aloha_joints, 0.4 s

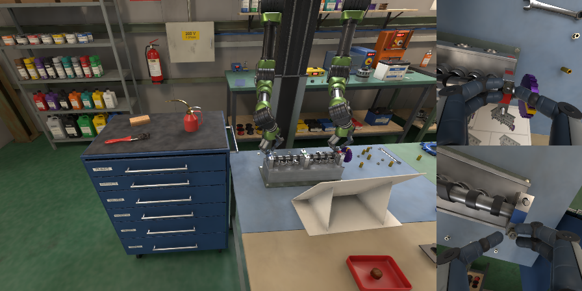R joints 14 11 72 32 -106 54, 485 -265 154, 2 0 -100, 41 -91 1, 17, tips 0 -17 129, 12 16 131, -12 16 130. L joints -24 12 70 -35 -101 -61, 488 106 154, 1 -1 -100, -10 100 -1, 16, tips 0 17 129, 12 -16 131, -12 -16 130. Torso joints 841. Base. Camera 1370 -577 802, -83 4 -56, 6 100 -2
[-0.418, 0.213, 1.217, -0.604, -1.770, -1.072, 0.13, 0.000, 0.017, 0.129, 0.012, -0.016, 0.131, -0.012, -0.016, 0.130, 0.245, 0.184, 1.256, 0.554, -1.854, 0.940, 0.13, 0.000, -0.017, 0.129, 0.012, 0.016, 0.131, -0.012, 0.016, 0.130, 0.841, 0.000, 0.000, 0.000]

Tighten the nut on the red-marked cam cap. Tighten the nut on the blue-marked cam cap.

[-0.367, 0.299, 1.089, -0.384, -1.970, -0.619, 0.07, 0.000, 0.014, 0.128, 0.012, -0.013, 0.129, -0.012, -0.014, 0.130, 0.227, 0.223, 1.200, 0.481, -1.934, 0.782, 0.07, 0.000, -0.014, 0.127, 0.012, 0.014, 0.129, -0.012, 0.014, 0.129, 0.841, 0.000, 0.000, 0.000]
